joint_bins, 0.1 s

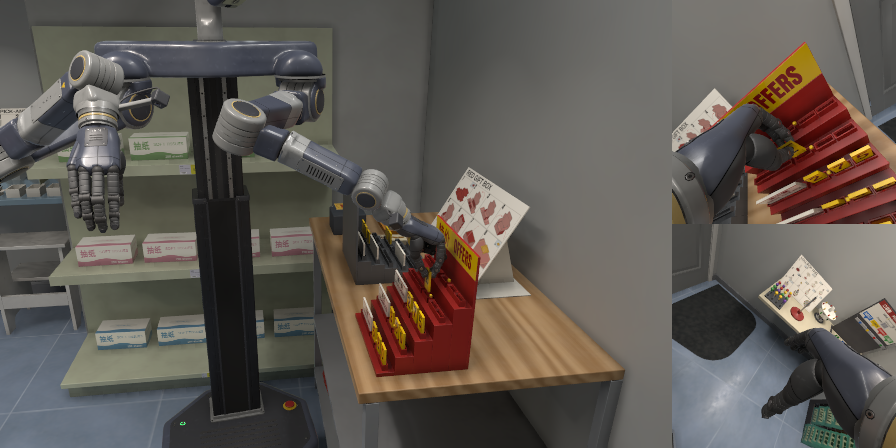R joints 44 80 -60 102 56 -97 44, 532 -193 414, 0 0 -100, 100 0 0, 96, tips 15 -12 123, 21 106 124, 4 106 125, -13 107 122, -28 104 102. L joints -32 85 117 97 -108 -24 36, 439 427 188, 1 12 -99, -12 -99 -12, 1, tips 15 -38 124, 24 -54 125, 6 -54 125, -10 -43 56, -22 -42 51. Torso joints 707. Base. Camera 1415 -47 700, -91 24 -35, 25 97 1

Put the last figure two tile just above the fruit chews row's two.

128 128 128 128 128 128 128 255 128 128 128 128 128 128 128 128 128 128 128 128 128 128 128 125 120 121 122 120 116 143 0 128 128 128 128 128 128 128 128 128 128 128 128 128 128 128 128 128 128 128
